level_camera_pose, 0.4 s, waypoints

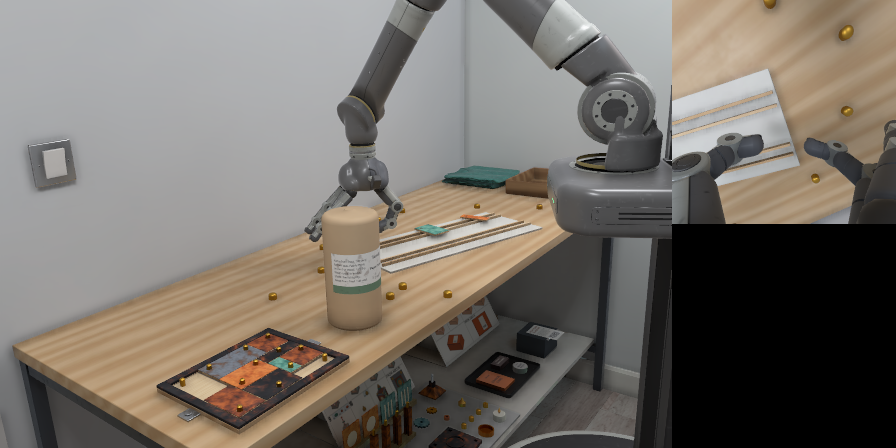R 45 435 1405, 0 100 0, -98 0 -21, 48, tips 0 -37 158, 30 125 157, 0 35 160, -30 125 157. Base. Camera 510, -2 28 96, 100 5 0
R511609601500600500402500479048t500500500i500500500m500500500r500500500 B500500500

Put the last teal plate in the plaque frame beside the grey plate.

R539609627500600500411500455048i500499501r500499501
